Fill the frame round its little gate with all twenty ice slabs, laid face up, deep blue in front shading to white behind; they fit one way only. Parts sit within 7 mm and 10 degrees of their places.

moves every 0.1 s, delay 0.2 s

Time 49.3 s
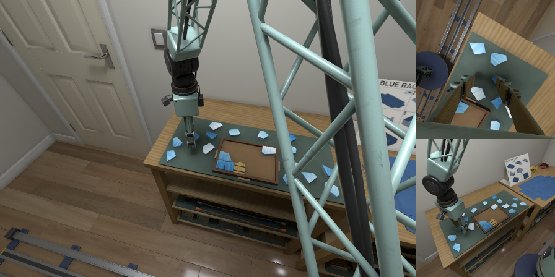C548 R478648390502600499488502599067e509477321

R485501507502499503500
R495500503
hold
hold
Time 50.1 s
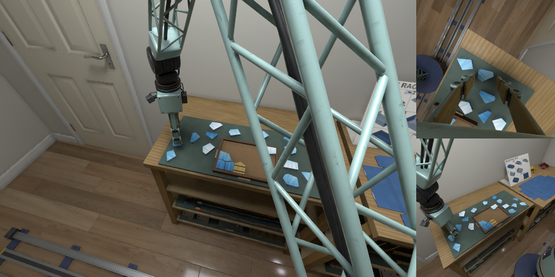C548 R467650395500600500486500599067e505479323

R500510500
R499519500
R499522500
R500515500
R500507500
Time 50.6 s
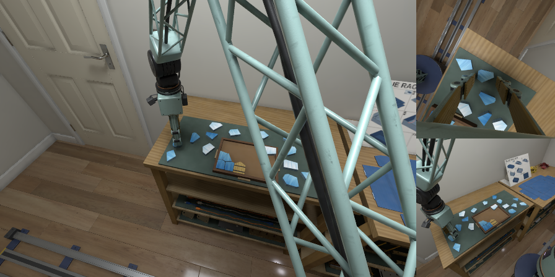C548 R467656395500600500486500599067e504482326

R500503500
hold
R500500500500500500483
hold
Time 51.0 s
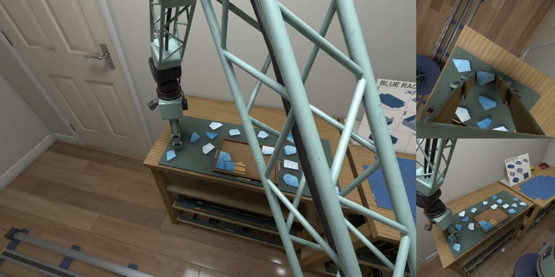C548 R467658395500600500486500599067e503483327

hold
hold
hold
hold
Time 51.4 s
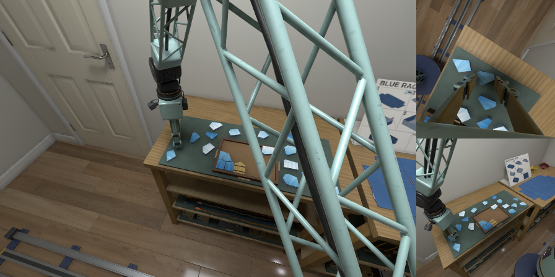C548 R467657395500600500486500599056e503483327

R500500500500500500494
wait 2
R500489500
R502477499
R509471496
R519476494500499500500
R535486488499497500500
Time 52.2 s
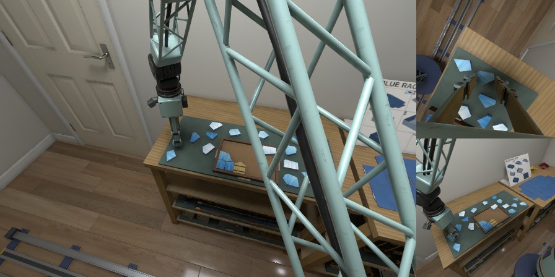C548 R468651394500600501486499599056e506479323

R548494483499495500500
R556500481499495500500
R559501480499495499500
R559501479499495498500
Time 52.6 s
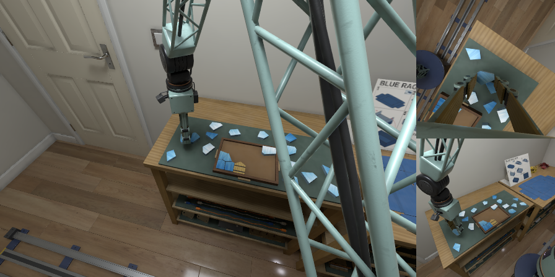C548 R487646388498600501480499598056e518471318

R559503478499495498500
R559504479499496497500
R558506480499496497500
R553506481499496498500
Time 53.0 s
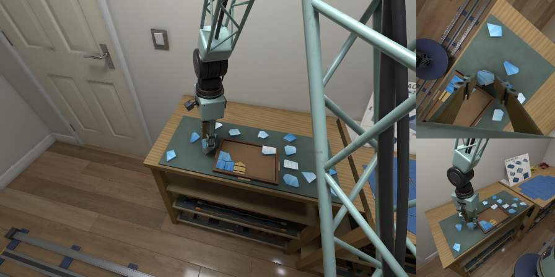C548 R508647380498600501474498596056e531465314

R545505483499496498500
R532502488499497498500
R520501493499498497500
R509502498
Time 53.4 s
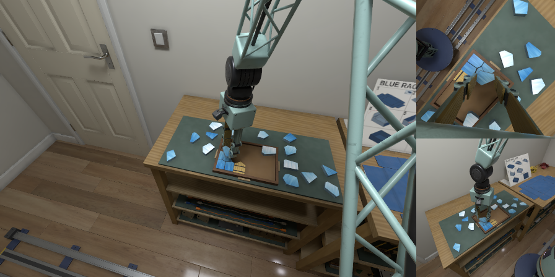C548 R529649373498600501468498595056e542463313

R502504500
hold
hold
hold
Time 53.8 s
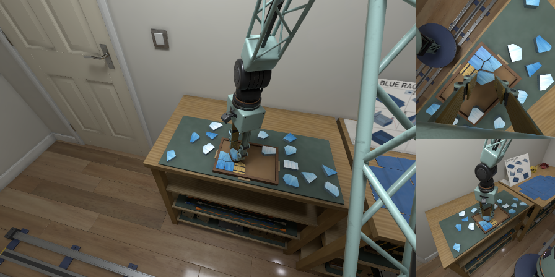C548 R533650371500600500467500594056e542463313

hold
hold
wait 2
R500502500
R500504501500499500500
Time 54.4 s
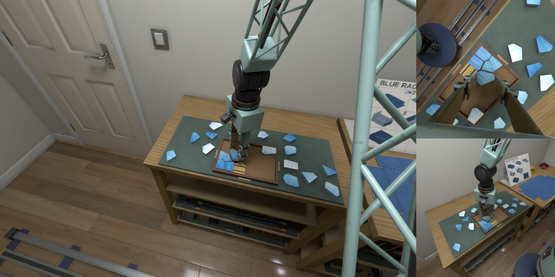C548 R532650371500600500467500594056e542463313

R500510501
R500513500
R500512499
R499506497
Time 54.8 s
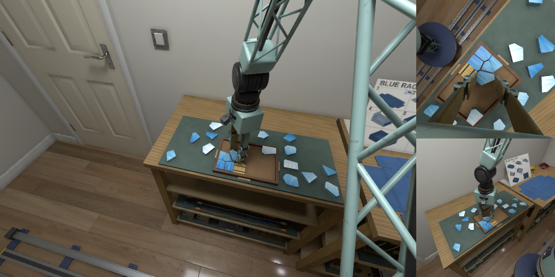C548 R532654372500600500466500594056e541465316

hold
hold
hold
R500500500500500500510
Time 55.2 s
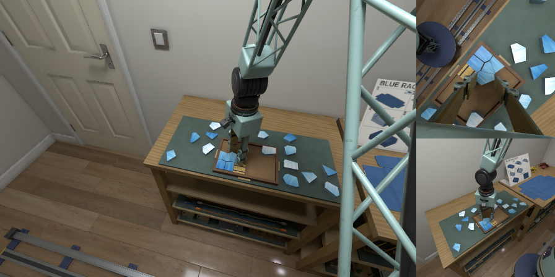C548 R532655371500600500466500594056e541466317

R500500500500500500505
hold
hold
R500499500
R500493500
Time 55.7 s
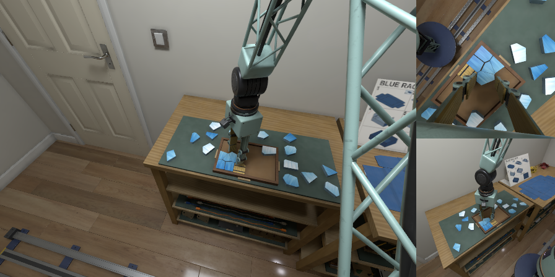C548 R532656371500600500466500594062e541466317

R500485502500499500508
R501480511500493500500
R502481524499485500500
R503488543499475500500
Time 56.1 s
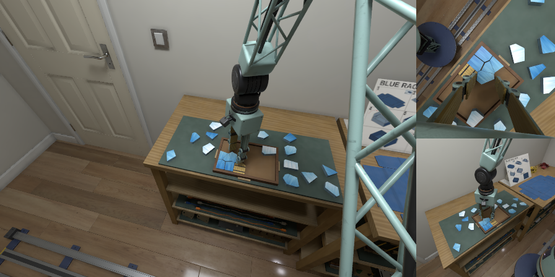C547 R532651372500600501465500594061e542464314

R504497556500466500500
R504505562500462500500
R504508561501463500500
R503508548501471500500
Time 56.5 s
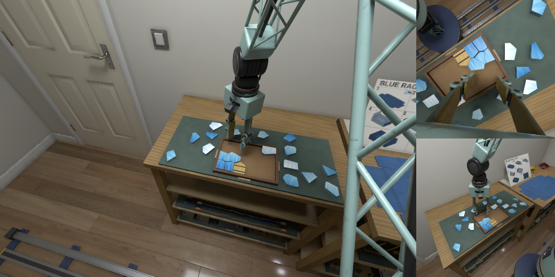C548 R534647393500600499426501567069e543469323

R502506532502480500500
R501502516503490500500
R501500506
R500500502502499500500
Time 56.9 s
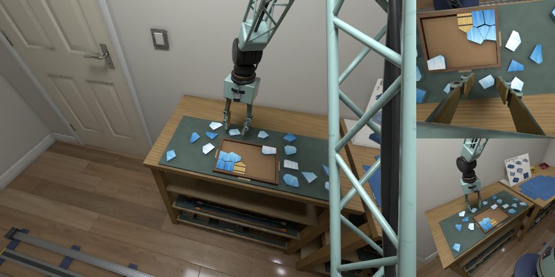C548 R535650407500600498409501542069e544476332

hold
hold
hold
hold
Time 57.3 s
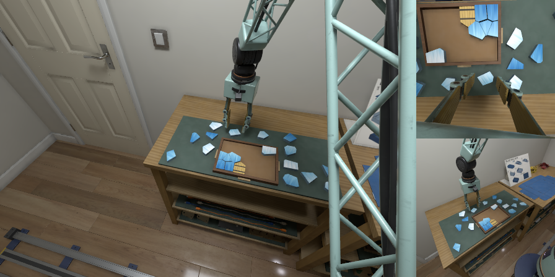C548 R535650408500600500409500541069e544476331

R500510500500501500500
R501518500
R501521500500501500500
R501515500
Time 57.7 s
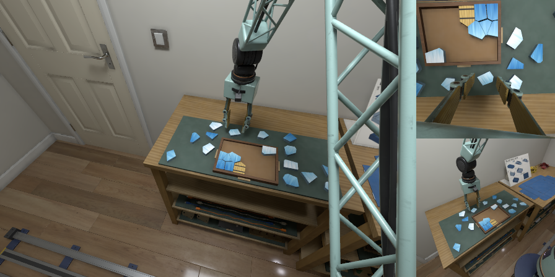C548 R535653408500600500409500541069e544478333

R500508500
hold
hold
R500500500500500500483
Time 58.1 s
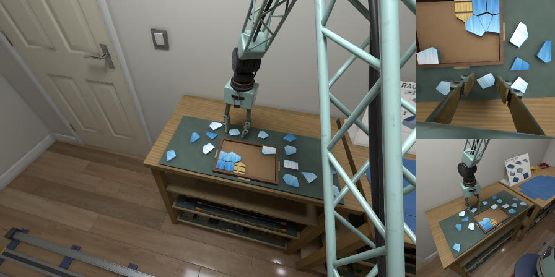C548 R535658408500600500409500542069e544480336

hold
hold
hold
hold
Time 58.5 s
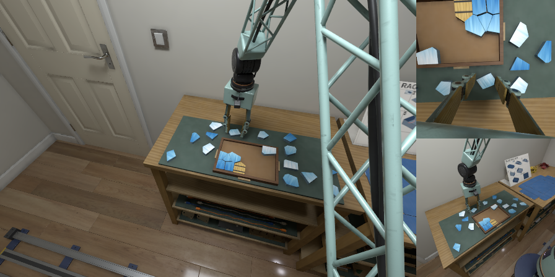C548 R535657408500600500409500542058e544480336

R500500500500500500493
R500500500500500500504
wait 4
R500488500
R500477499500499500500
R499471497500493500500
R498477495500485500500
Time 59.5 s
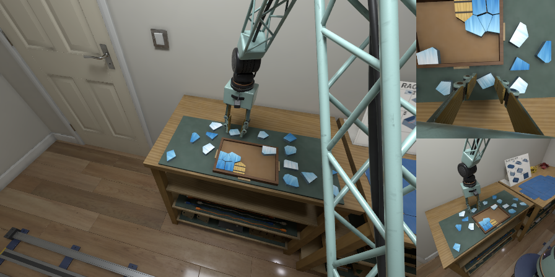C548 R535655408500600500409500542057e544478333

R496487491499473500500
R494495487499462500500
R493500486500457500500
R493500485500457500500
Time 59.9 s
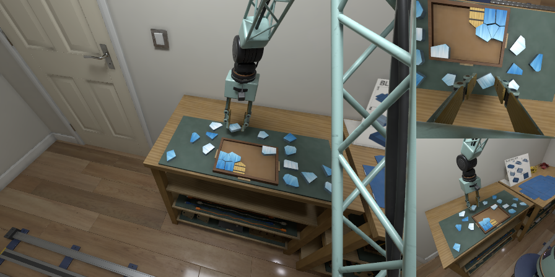C547 R534646406500600500401500514057e544473328

R494499485500457500500
R494500486499456500500
R494500485499456500500
R493501486499457500500
